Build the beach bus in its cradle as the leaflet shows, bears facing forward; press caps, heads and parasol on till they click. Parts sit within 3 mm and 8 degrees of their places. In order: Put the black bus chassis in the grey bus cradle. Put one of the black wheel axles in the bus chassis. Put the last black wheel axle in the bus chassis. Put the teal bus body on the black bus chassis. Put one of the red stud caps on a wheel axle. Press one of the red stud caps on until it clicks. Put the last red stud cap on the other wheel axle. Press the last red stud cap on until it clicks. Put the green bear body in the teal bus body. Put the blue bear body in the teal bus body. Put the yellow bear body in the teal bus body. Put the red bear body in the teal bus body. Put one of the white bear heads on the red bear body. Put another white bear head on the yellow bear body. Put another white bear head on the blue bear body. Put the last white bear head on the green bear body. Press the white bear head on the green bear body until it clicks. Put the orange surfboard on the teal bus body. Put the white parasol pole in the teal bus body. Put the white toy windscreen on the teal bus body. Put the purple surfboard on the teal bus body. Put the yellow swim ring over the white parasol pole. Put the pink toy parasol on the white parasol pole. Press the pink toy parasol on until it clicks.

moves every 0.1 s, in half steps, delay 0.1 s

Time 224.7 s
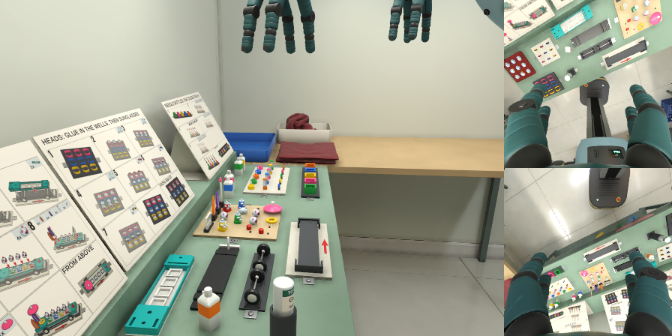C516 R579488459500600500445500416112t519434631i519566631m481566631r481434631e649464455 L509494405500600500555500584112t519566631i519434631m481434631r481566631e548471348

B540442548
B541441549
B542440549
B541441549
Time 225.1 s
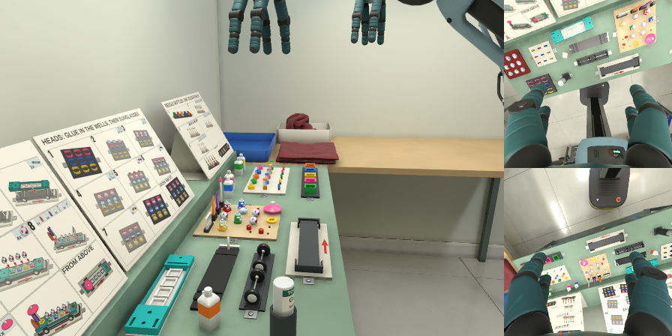C516 R563488480500600500458500409112t519434631i519566631m481566631r481434631e633464487 L501494417500600500542500591112t519566631i519434631m481434631r481566631e548471366

B540442548
B538444546
B536447543
B533452539
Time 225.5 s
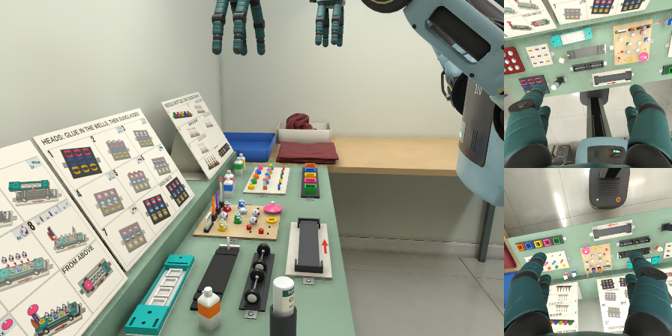C516 R545488499500600500470500404112t519434631i519566631m481566631r481434631e613464514 L492494427500600500530500596112t519566631i519434631m481434631r481566631e546471382

B530457535
L504500492 B526462531
B521468527
B517474521
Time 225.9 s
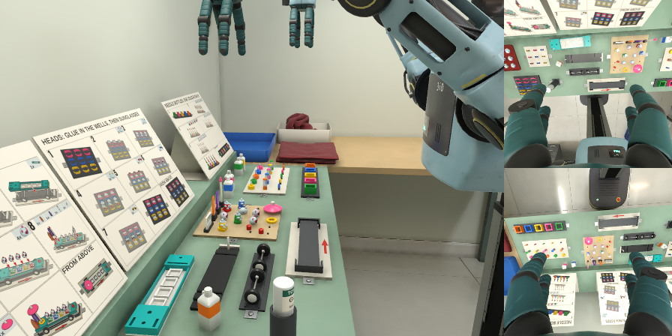C516 R531488510500600500480500402112t519434631i519566631m481566631r481434631e598464531 L485494434500600500520500598112t519566631i519434631m481434631r481566631e543471394

B512481515
B507489509
hold
hold
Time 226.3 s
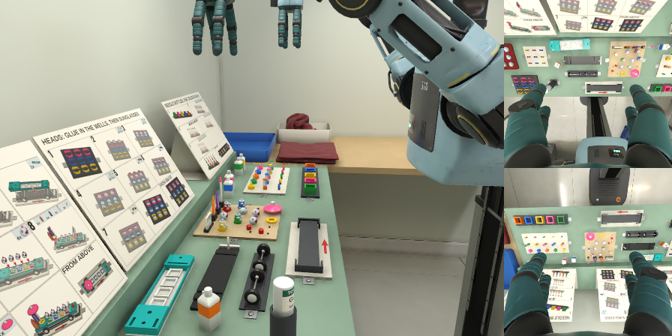C516 R526488513500600500483500402112t519434631i519566631m481566631r481434631e592464536 L482494436500600500517500598112t519566631i519434631m481434631r481566631e542471397

hold
hold
hold
hold
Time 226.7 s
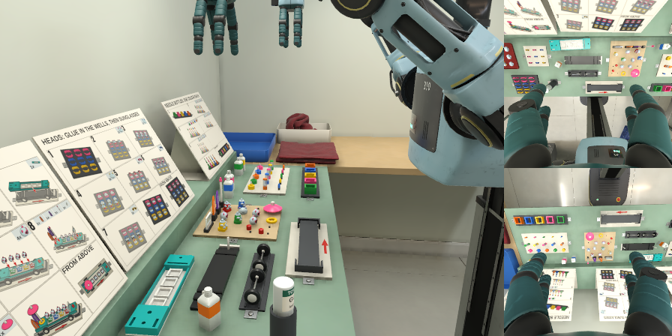C516 R526488512500600500483500402112t519434631i519566631m481566631r481434631e592464536 L483494435500600500518500598112t519566631i519434631m481434631r481566631e542471398

hold
hold
L498496475t500498500i500502500m500502500r500498500
L490500461500504500500t500488500i500512500m500512500r500488500
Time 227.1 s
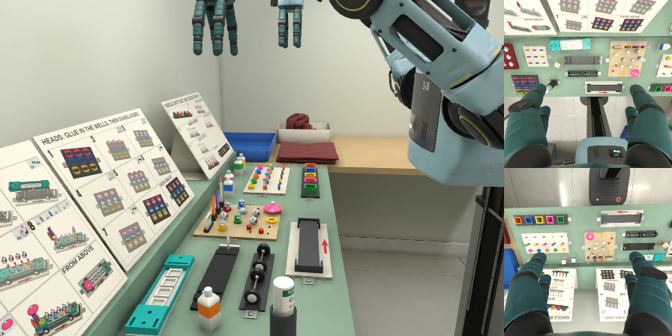C516 R527488512500600500483500402112t519434631i519566631m481566631r481434631e592464536 L482493434500600500518500598112t519564631i519435631m481435631r481565631e542471397

L487522458500514500500t500488500i500512500m500512500r500488500e487502452
L490548467500526500500t500489500i500511500m500511500r500489500e487500434
L497570480500534500500t500489500i500511500m500511500r500489500
L502578489501536502500t500489500i500511500m500511500r500489500
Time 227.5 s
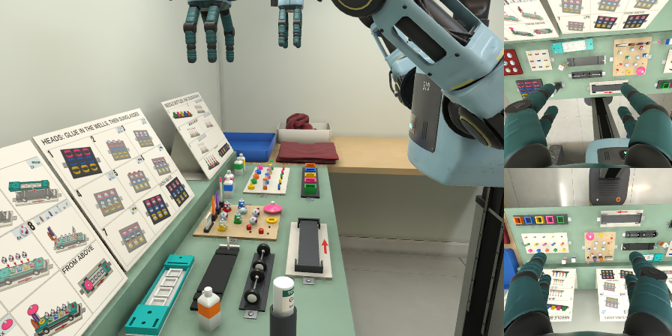C516 R526488512500600500483500402112t519434631i519566631m481566631r481434631e592464536 L480502429500600500532500595082t519548631i519450632m481450631r481550631e540470388

L504582494500538500500t500490500i500511500m500511500r500489500
L503582497500536500500t500497500i500506500m500506500r500494500
L503584497502536499500t500485499i500523498m500523498r500477498
L501584496502536499500t500496500i500506500m500506500r500494500
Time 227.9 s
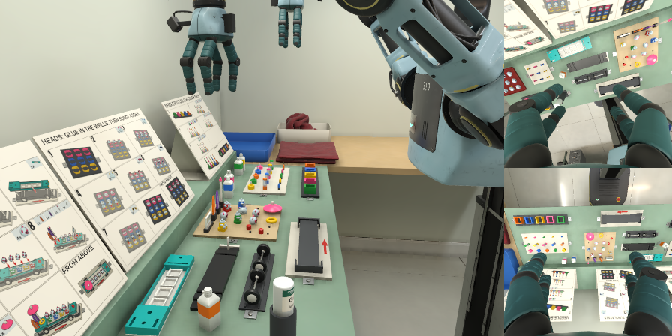C516 R526488512500600500483500402112t519434631i519566631m481566631r481434631e592464536 L480514428500600499549500587061t519539631i519462632m481462632r481538631e538472380

L502586495502536499500t500501500i500498500m500498500r500502500e476530464
L502584495500536500500t500506500
L503584497501536502500
L501584497501536502500
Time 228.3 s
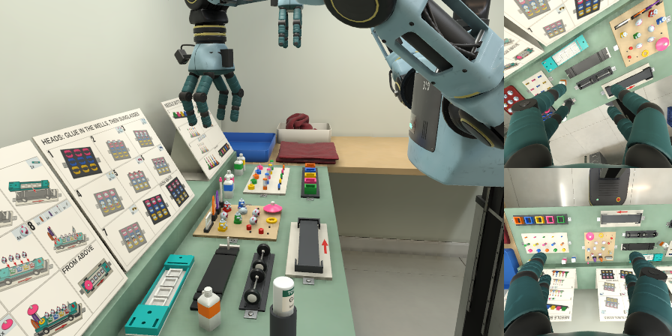C516 R526488512500600500483500402112t519434631i519566631m481566631r481434631e592464537 L480529428500600500566500575063t519540631i519461632m481461632r481539632e535476374

L501586497502536499500
L501586496502536499500
L501584496502536499500
L502584495500536500500
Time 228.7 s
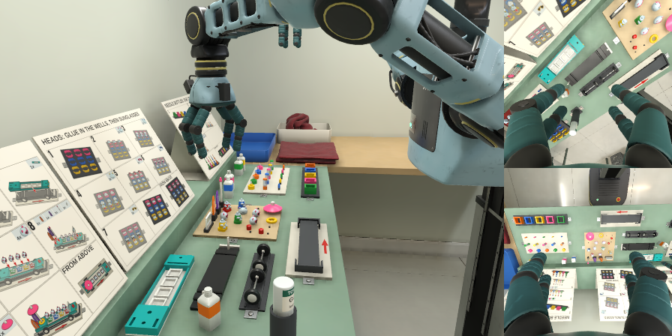C516 R526488512500600500483500402112t519434631i519566631m481566631r481434631e592464537 L480545427501600500582499557064t519540631i519460632m481460632r481540631e532482371

L503584497500536500500
L503584497500536500500e485532499
L501584497501536502500e485530501
L501586497501536502500
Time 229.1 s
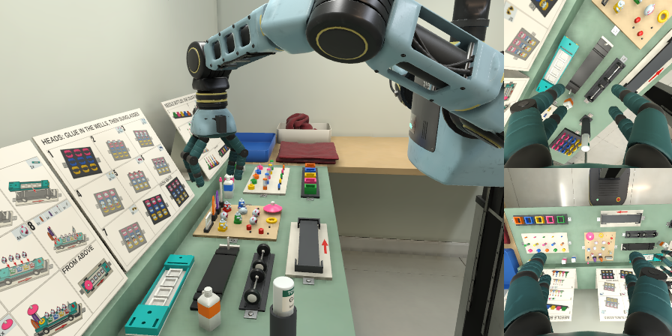C516 R526488512500600500483500402112t519434631i519566631m481566631r481434631e592464536 L480558427501600500591500541064t519540631i519460632m481460632r481540631e529487370

L503586497501536502500
L502586495500536500500
L502584495502536499500
L501584497502536499500
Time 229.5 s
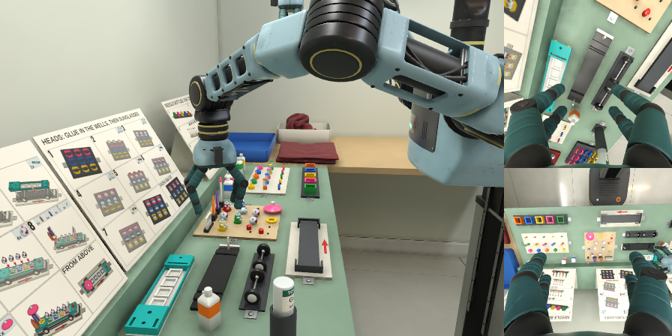C516 R526488512500600500483500402112t519434631i519566631m481566631r481434631e592464536 L480573427501600500598499521064t519540631i519460632m481460631r481540631e526494370

L501584497501536502500
L501584497501536502500e484556504
L501584497501536502500e486558503
L502582495500534500500
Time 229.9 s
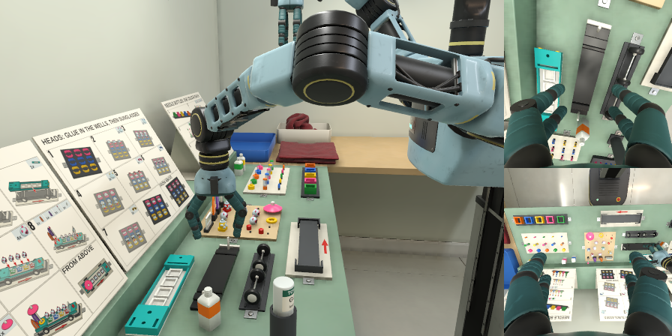C516 R526488512500600500483500402112t519434631i519566631m481566631r481434631e592464536 L480587427501600500600499500064t519540631i519460631m481460631r481540631e523503371

L501570496500530500500
L503554497500524500500
L502532499
L502514499
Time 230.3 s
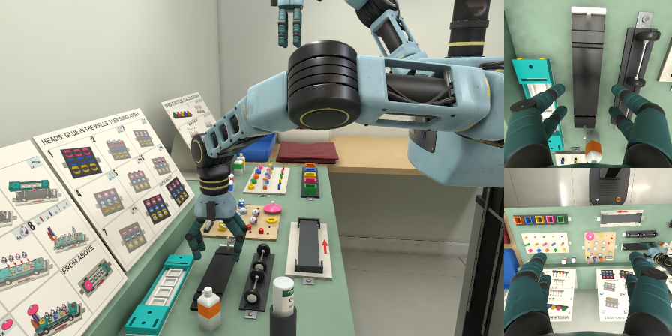C516 R526488512500600500483500402112t519434631i519566631m481566631r481434631e592464536 L480597426501600500599499485064t519540631i519460632m481460631r481540631e522509372

L502504499501502502500
hold
hold
hold
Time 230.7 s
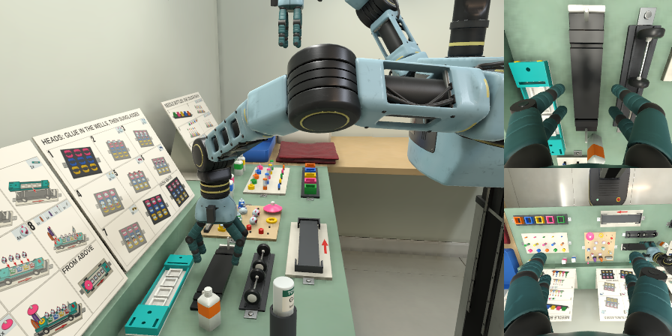C516 R526488512500600500483500402112t519434631i519566631m481566631r481434631e592464536 L480598426500600500599500484064t519540631i519460631m481460631r481540631e522509372

hold
hold
L503496497
hold
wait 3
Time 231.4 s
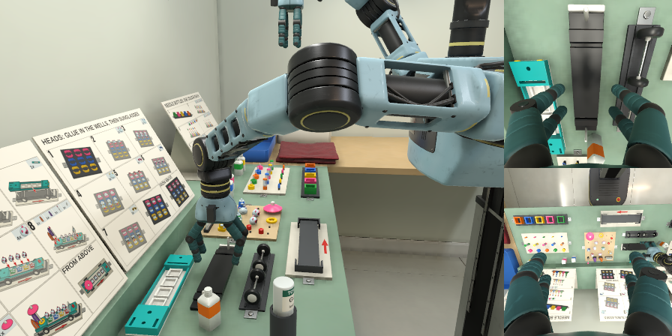C516 R526488512500600500483500402112t519434631i519566631m481566631r481434631e592464536 L480598426500600500599500484064t519540631i519460631m481460631r481540631e522509371

L501514502
L497528503
L497540503
L498542501
L502542499
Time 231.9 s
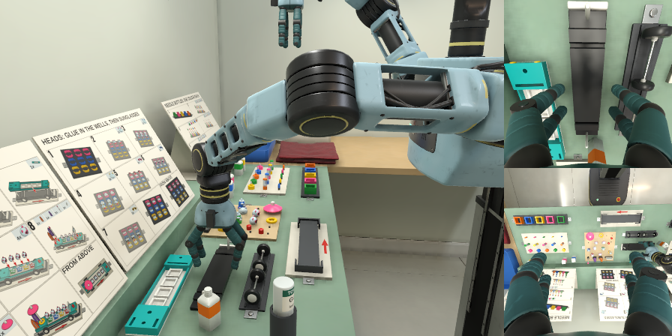C516 R526488512500600500483500402112t519434631i519566631m481566631r481434631e592464536 L479602427500600500599499484064t519540631i519460631m481460631r481540631e522513374

L502536499
L502524499
L502512499
hold
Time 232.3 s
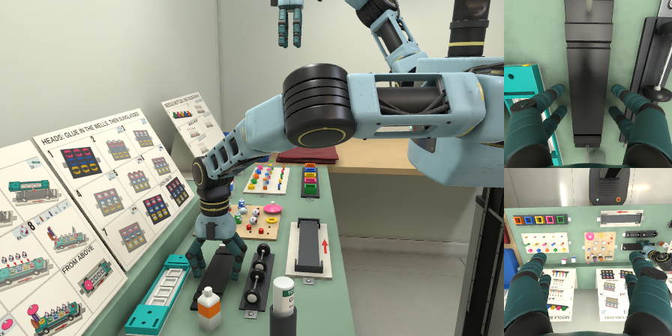C516 R526488512500600500483500402112t519434631i519566631m481566631r481434631e592464536 L479608427500600500599500484064t519540631i519460631m481460631r481540631e521516375

Lt500495500i500505500m500505500r500495500
Li500509500m500509500r500491500
Lt500495500i500505500m500505500r500495500
Lt500495500i500505500m500505500r500495500
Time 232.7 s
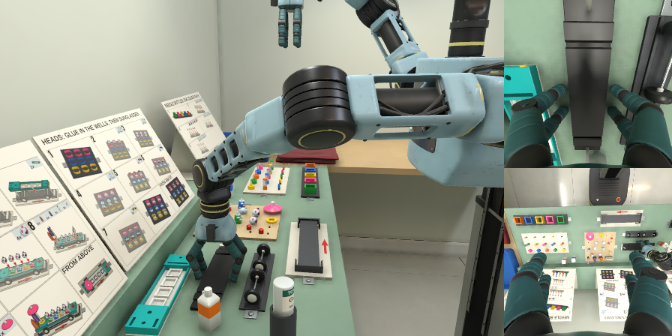C516 R526488512500600500483500402112t519434631i519566631m481566631r481434631e592464536 L479608427500600500599500484054t519536631i519465632m481465632r481535632e521516375

Lt500498500i500501500m500501500r500499500
Lt500494499i500511498m500511498r500489498
Lt500487497i500522494m500522494r500478494
Lt500482496i500529491m500529491r500470491
Lt500485497i500525493m500525493r500474493
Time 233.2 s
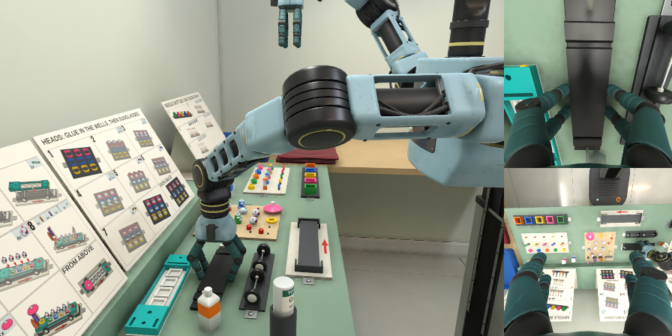C516 R526488512500600500483500402112t519434631i519566631m481566631r481434631e592464536 L479609427500600500599500484047t519532631i519469631m481469631r481532631e521516375

Lt500488498i500521495m500521495r500478495
Lt500490498i500518496m500518496r500481496
Lt500491498i500516496m500516496r500484496
Lt500492499i500514497m500514497r500485497
Lt500493499i500513497
Lr500486497
L504490501t500492499r500485497
L510476503i500514497
L522454509
L538436518
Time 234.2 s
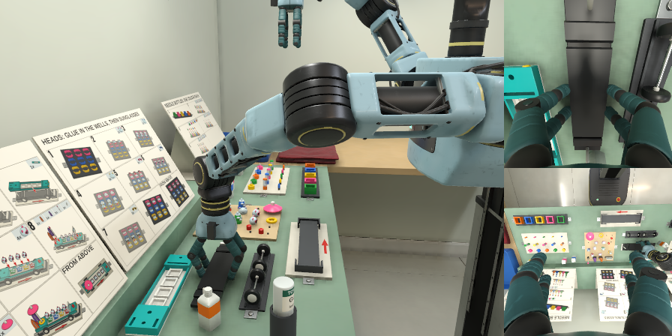C516 R526488512500600500483500402112t519434631i519566631m481566631r481434631e592464536 L480605427500600500599500484047t519532631i519469631m481469631r481532631e522514374

L559430530e507444491
L584442544
L604460554
L615480561
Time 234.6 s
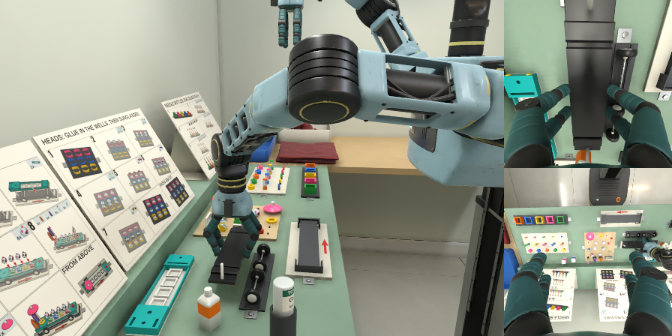C516 R526488512500600500483500402112t519434631i519566631m481566631r481434631e592464536 L495595435499600500599501484047t519532631i519469631m481469631r481532631e523505373

L620492563501500497500
L620498563
L620500563e502482552
L620500563
